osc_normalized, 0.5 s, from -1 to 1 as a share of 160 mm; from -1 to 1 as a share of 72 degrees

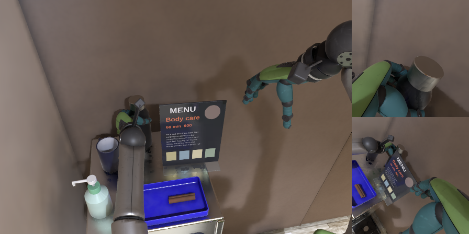R 371 -131 377, 0 1 -100, 100 -2 0, 96, tips 15 -9 124, 21 102 125, 4 103 125, -12 103 122, -28 102 104. L 786 -32 135, 34 -79 -52, -92 -39 -1, 62, tips 16 -9 124, 21 -85 125, 3 -87 125, -13 -84 121, -28 -82 109. Camera 118 330 771, 60 -47 -65, -62 -78 -1

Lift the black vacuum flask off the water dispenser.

[0.237, 0.116, -0.159, 0.110, -0.012, -0.272, -0.33, 0.001, 0.062, 0.002, -0.001, -0.046, 0.001, 0.000, -0.038, 0.000, 0.000, -0.047, 0.000, 0.006, -0.036, 0.018, -0.376, 0.269, 0.267, 0.003, -0.055, 0.116, 0.07, -0.007, -0.005, -0.004, 0.000, 0.000, 0.000, 0.000, 0.000, 0.000, 0.004, 0.010, 0.004, 0.000, 0.000, 0.000]
